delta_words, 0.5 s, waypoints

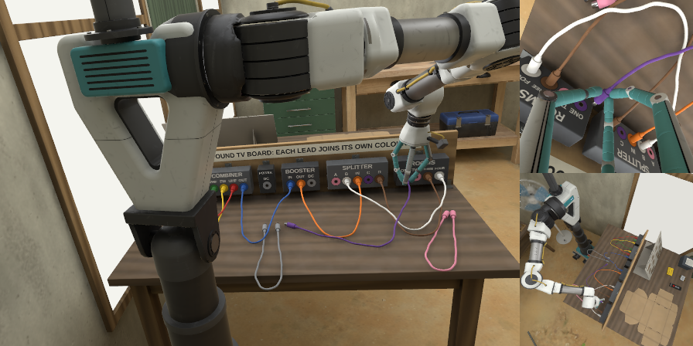R 392 533 1061, -4 97 24, -99 -1 -11, 9, tips 0 -14 199, 7 8 199, -4 7 197. Base. Camera 616, -5 40 92, 99 11 0

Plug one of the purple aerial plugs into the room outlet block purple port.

R right 14 down 19 away 19 tipaway 1 cw 1 tipright 1 close 9t500515495i488489494m510490495 B500500500
